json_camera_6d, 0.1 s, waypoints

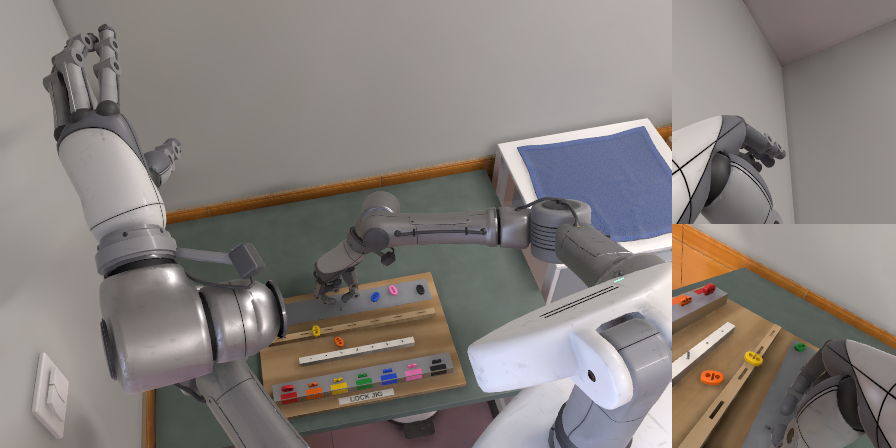R 7 167 1440, 11 77 63, -98 18 -6, 2, tips 18 37 122, 19 64 123, 7 47 79, -11 43 71. L -183 -118 622, -3 -64 77, 44 68 58, 104, tips 9 10 133, 25 -112 135, 6 -113 135, -11 -113 131. Base. Camera 1235, -8 -65 -76
{"right": {"position": [0.007, 0.167, 1.440], "rotation": [0.160, 0.616, -0.772, -0.981, 0.183, -0.057], "gripper": 0.002, "thumb": [0.018, 0.037, 0.122], "index": [0.019, 0.064, 0.123], "middle": [0.007, 0.047, 0.079], "ring": [-0.011, 0.043, 0.071]}, "left": {"position": [-0.183, -0.118, 0.622], "rotation": [0.897, -0.354, -0.264, 0.441, 0.682, 0.583], "gripper": 0.104, "thumb": [0.009, 0.010, 0.133], "index": [0.025, -0.112, 0.135], "middle": [0.006, -0.113, 0.135], "ring": [-0.011, -0.113, 0.131]}, "base": [0.000, 0.000, 0.000]}

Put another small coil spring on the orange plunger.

{"right": {"position": [0.008, 0.175, 1.449], "rotation": [0.167, 0.614, -0.772, -0.980, 0.189, -0.062], "gripper": 0.002, "thumb": [0.018, 0.038, 0.122], "index": [0.019, 0.064, 0.124], "middle": [0.007, 0.047, 0.080], "ring": [-0.011, 0.043, 0.072]}, "left": {"position": [-0.183, -0.118, 0.622], "rotation": [0.897, -0.354, -0.264, 0.441, 0.683, 0.583], "gripper": 0.104, "thumb": [0.009, 0.010, 0.133], "index": [0.025, -0.112, 0.135], "middle": [0.006, -0.113, 0.135], "ring": [-0.011, -0.113, 0.131]}, "base": [0.000, 0.000, 0.000]}
